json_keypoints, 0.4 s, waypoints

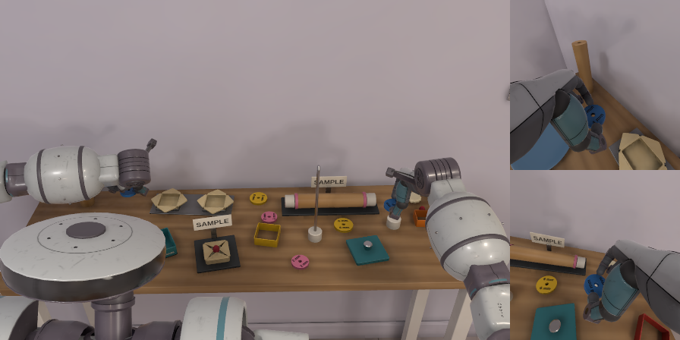R 665 -619 116, 9 25 -96, 96 -26 2, 27, tips 25 25 134, 25 91 136, 9 55 81. L 758 154 99, 42 -10 -90, -27 -96 -2, 27, tips 24 -25 134, 25 -90 135, 9 -55 82. Camera -388 -297 1015, 81 5 -59, 3 -100 -3
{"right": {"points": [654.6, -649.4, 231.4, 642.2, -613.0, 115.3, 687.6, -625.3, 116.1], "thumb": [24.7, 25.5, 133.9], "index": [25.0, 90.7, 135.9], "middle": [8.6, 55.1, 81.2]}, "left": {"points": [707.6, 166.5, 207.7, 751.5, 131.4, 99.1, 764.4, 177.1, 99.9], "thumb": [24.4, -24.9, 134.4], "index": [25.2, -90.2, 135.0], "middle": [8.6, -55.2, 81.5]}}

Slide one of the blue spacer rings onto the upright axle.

{"right": {"points": [689.3, -612.4, 284.2, 681.9, -578.7, 168.1, 713.3, -584.8, 168.8], "thumb": [25.7, 48.5, 125.9], "index": [27.9, 68.7, 126.8], "middle": [8.6, 55.5, 80.5]}, "left": {"points": [689.7, 81.2, 243.5, 727.6, 43.9, 134.7, 743.1, 72.5, 135.2], "thumb": [25.4, -46.9, 127.5], "index": [28.0, -69.2, 126.0], "middle": [8.7, -55.2, 80.5]}}
